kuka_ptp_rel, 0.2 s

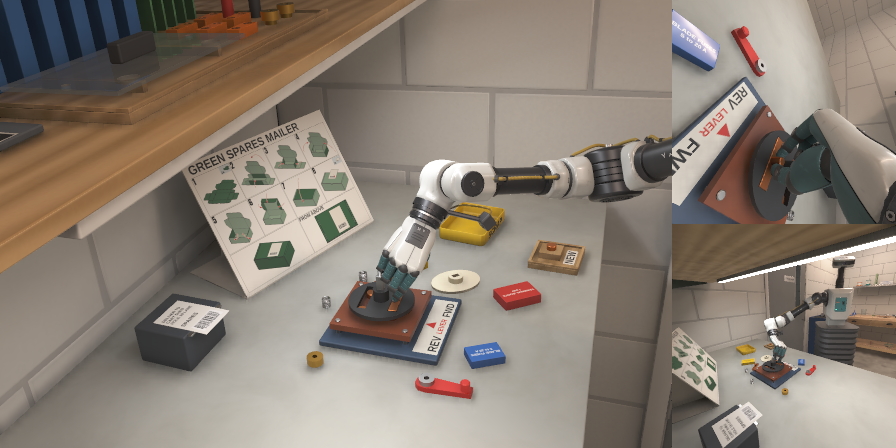R joints 8 58 98 75 -60 -62, 492 -463 934, 35 -23 -91, 54 84 0, 1, tips 15 34 124, 16 57 125, 6 44 71, -9 40 63, -21 39 57. Torso joints 377. Base. Camera 805 564 1620, -18 -88 -45, -97 24 -8

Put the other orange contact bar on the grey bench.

PTP_REL {A1 -0.13, A2 1.25, A3 0.78, A4 0.78, A5 0.10, A6 0.87}
GRIP(0.0)
SET_thumb({thumb_x 0.2, thumb_y 1.0, thumb_z -0.7})
SET_middle({middle_x -0.1, middle_y 0.1, middle_z -2.4})
SET_ring({ring_x 0.1, ring_y -0.1, ring_z -2.5})
SET_little({little_x 0.8, little_y 0.1, little_z -1.3})
